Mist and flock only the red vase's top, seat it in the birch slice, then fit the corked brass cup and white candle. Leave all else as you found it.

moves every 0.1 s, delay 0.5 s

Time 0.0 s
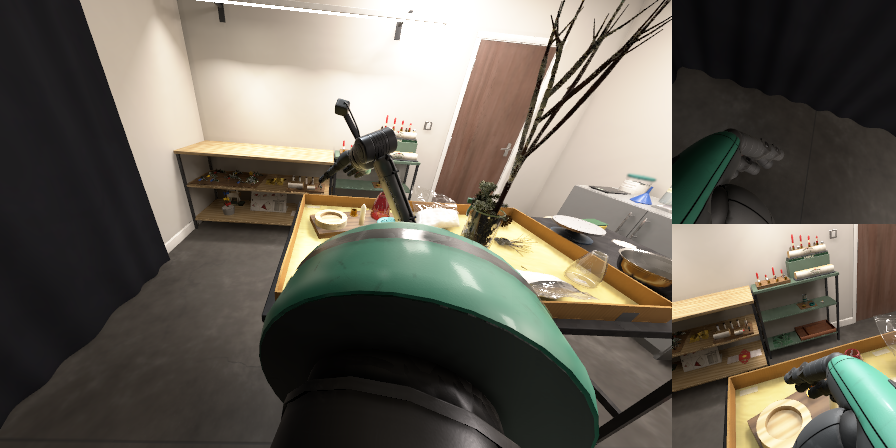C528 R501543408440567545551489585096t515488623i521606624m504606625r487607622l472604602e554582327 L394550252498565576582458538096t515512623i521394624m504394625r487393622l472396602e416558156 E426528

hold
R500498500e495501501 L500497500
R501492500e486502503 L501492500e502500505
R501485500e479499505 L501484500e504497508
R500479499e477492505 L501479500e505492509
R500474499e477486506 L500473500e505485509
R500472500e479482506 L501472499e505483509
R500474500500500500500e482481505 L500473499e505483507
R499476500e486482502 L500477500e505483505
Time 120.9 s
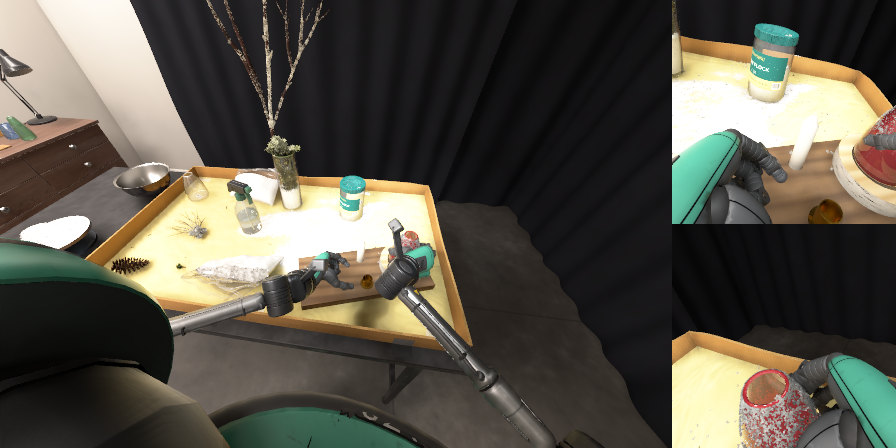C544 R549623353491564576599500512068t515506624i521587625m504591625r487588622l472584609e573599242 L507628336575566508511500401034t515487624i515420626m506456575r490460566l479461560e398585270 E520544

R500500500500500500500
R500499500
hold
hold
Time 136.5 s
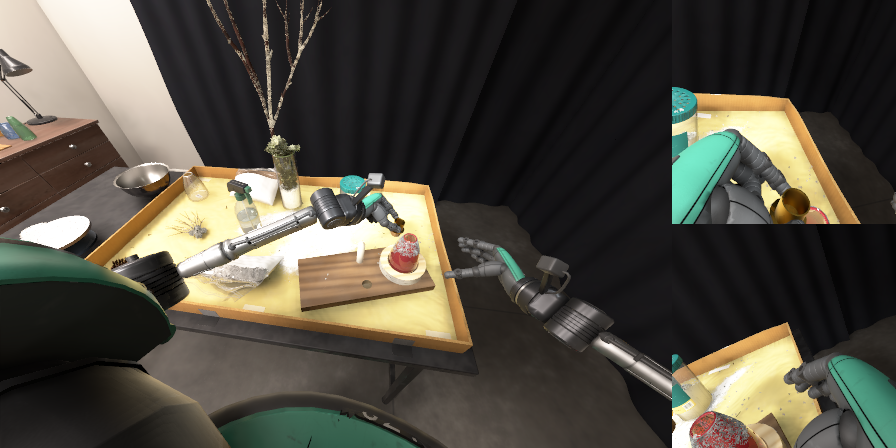C544 R572608334430549552558497581096t515487623i521605624m504606625r487607622l472605602e618566212 L538599354575565489485500401011t515473624i515438625m506455562r490457555l478458551e421583301 E520544

hold
hold
hold
hold
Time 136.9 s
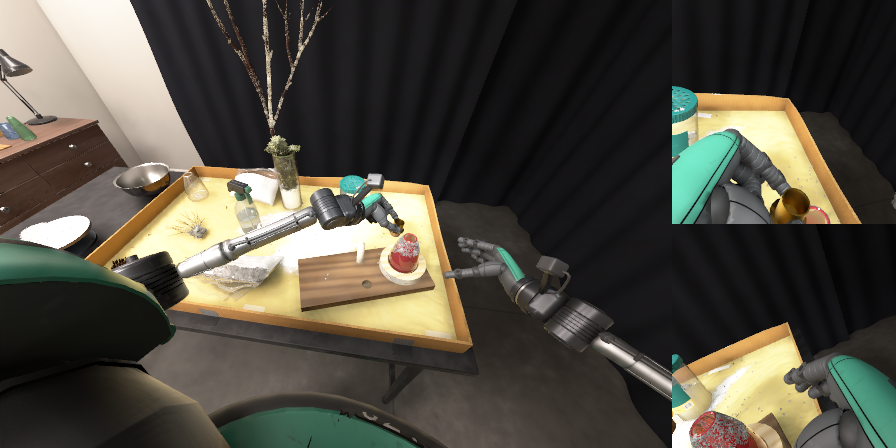C544 R572608334430549552558497581096t515487623i521605624m504606625r487607622l472605602e618566212 L538599354575565489485500401011t515473624i515438625m506455562r490457555l478458551e421583301 E520544

Lt505465485i506532485
hold
hold
hold
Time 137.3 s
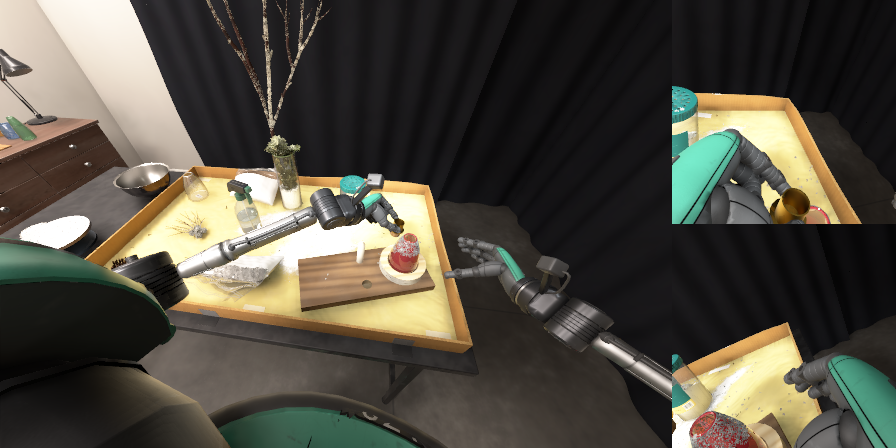C544 R572608334430549552558497581096t515487623i521605624m504606625r487607622l472605602e618566212 L538599354575565489485500401011t515473624i515438625m506455562r490457555l478458551e421583301 E520544

hold
hold
hold
hold
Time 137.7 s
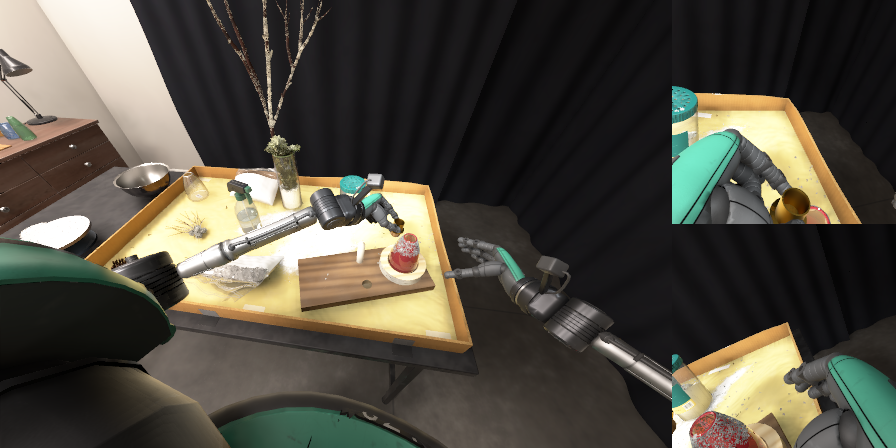C544 R572608334430549552558497581096t515487623i521605624m504606625r487607622l472605602e618566212 L538599354575565489485500401011t515472624i516438626m506455562r490457555l478458551e421583301 E520544

hold
hold
hold
hold
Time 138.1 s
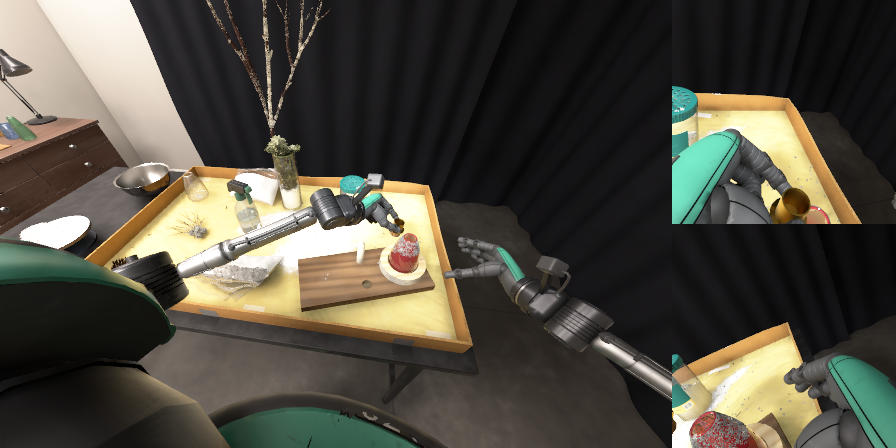C544 R572608334430549552558497581096t515487623i521605624m504606625r487607622l472605602e618566212 L538599354575565489485500401011t515472624i516438626m506455562r490457555l478458551e421583301 E520544

hold
hold
hold
hold
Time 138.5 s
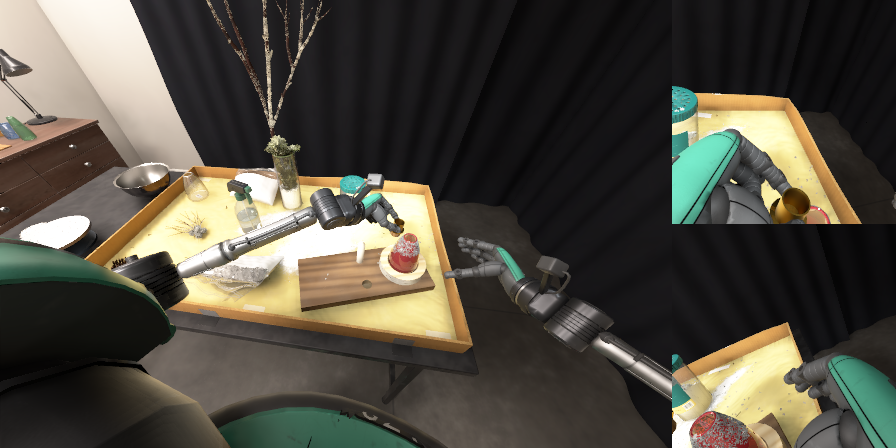C544 R572608334430549552558497581096t515487623i521605624m504606625r487607622l472605602e618566212 L538599354575565489485500401011t515472624i516438626m506455562r490457555l478458551e421583301 E520544

L502500500
L508500499501500499500t506466485
L515500497501501497500
L520501496501501496500
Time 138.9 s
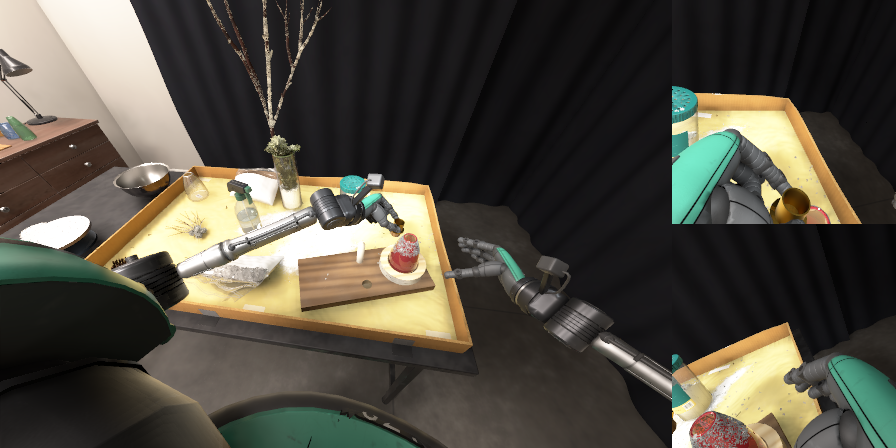C544 R572608334430549552558497581096t515487623i521605624m504606625r487607622l472605602e618566212 L538599354575565489485500401011t515472624i516438626m506455562r490457555l478458551e421583301 E520544

L520502497501501496500
L516503497501500497500
L510504498500500498500
L505503499
